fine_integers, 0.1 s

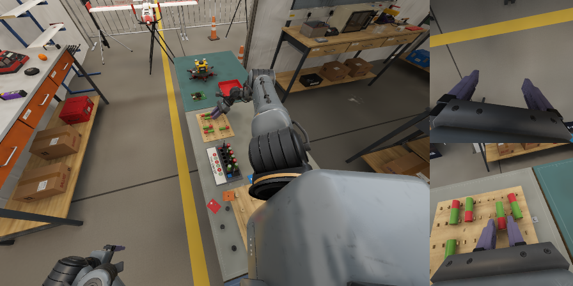R 234 -769 28, 66 24 -71, 34 -94 0, 27. L 534 30 20, 0 0 -100, 0 100 0, 94. Base. Head -85 55. Camera 166 -72 716, 5 -57 -82, -100 -8 0
23373,-76898,2806,-27422,-4801,-11352,2682,53376,2981,2023,1,31412,1,9400,0,0,0,-14896,9643

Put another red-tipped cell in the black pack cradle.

23390,-76869,2794,-27482,-4860,-11381,0,53339,2997,2035,1,31414,-2,9400,3,-7,2,-14879,9640
